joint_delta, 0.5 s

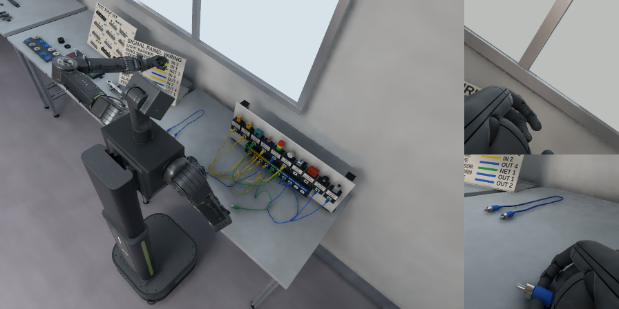R joints 15 25 -69 103 10 -33 63, 327 89 -1, -18 56 -81, 92 38 5, 3, tips 16 26 90, 16 46 93, 5 37 53, -8 35 48, -18 34 44. L joints 39 105 -55 113 56 8 118, 506 401 389, 56 -79 -26, -82 -58 0, 14, tips 14 -21 91, 14 -58 91, 5 -37 62, -8 -33 56, -18 -33 50. Torso joints 801. Base. Camera -328 -618 1390, 51 32 -79, 66 -74 13

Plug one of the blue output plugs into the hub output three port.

R500501501505500497500499t499501499i500496498m500499509r500499507l500499506 L501500500500500500500501t500500500i500499500r500500500l500500499 B500500500
